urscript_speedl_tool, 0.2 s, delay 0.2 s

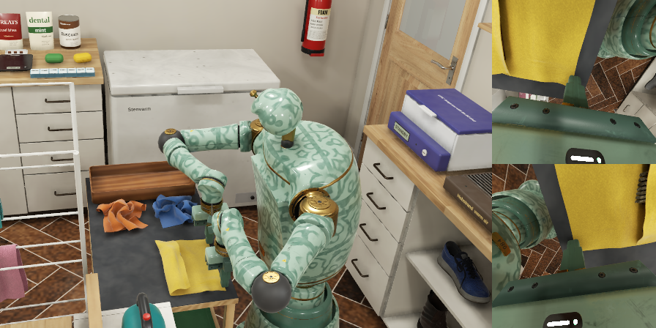R -23 1116 1438, 0 100 0, -96 0 -29, 0. L 32 1116 1243, 2 100 1, 96 -2 28, 0. Base. Camera 1132, 4 50 87, 100 -8 0

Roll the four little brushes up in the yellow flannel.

speedl(in_tool([0.000, 0.000, 0.000, 0.00, 0.00, 0.00]), a=5) # right
rq_move(250) # right
speedl(in_tool([0.000, 0.000, 0.000, 0.00, 0.00, 0.00]), a=5) # left
rq_move(252) # left
set_base([0.000, 0.000, 0.00])
